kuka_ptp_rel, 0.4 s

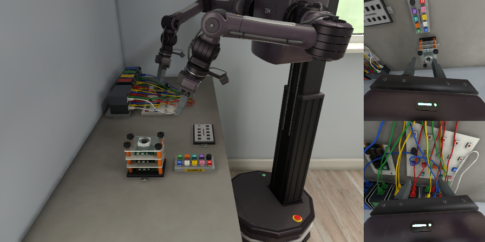R joints 98 63 -112 100 -62 -9 126, 532 -327 139, 28 0 -96, 0 100 0, 70. L joints 92 65 -85 100 -75 -1 97, 556 293 249, 34 -17 -93, 47 88 1, 40. Torso joints 772. Base. Camera 732 1107 640, -19 -86 -47, -97 23 -3

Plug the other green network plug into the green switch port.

R: PTP_REL {A1 -5.65, A2 -17.89, A3 -1.41, A4 -26.64, A5 -6.34, A6 15.16, A7 -7.10}
R: GRIP(26.3)
L: PTP_REL {A1 -0.04, A2 0.26, A3 0.04, A4 0.43, A5 0.06, A6 -0.09, A7 0.14}
SET_torso({t1 0.8})
